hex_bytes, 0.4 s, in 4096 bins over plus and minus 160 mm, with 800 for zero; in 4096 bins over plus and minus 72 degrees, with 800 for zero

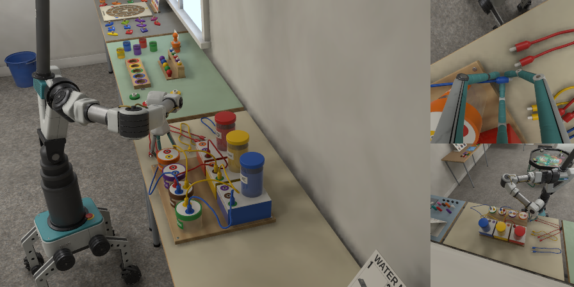R -267 1211 1777, 0 100 1, 64 0 77, 16, tips 0 -13 198, 12 5 198, -14 8 199. Base. Camera 1224, -2 54 84, 100 3 0

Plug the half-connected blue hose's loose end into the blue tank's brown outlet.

800800800800800800FF28008008007F780E801800800800800800800
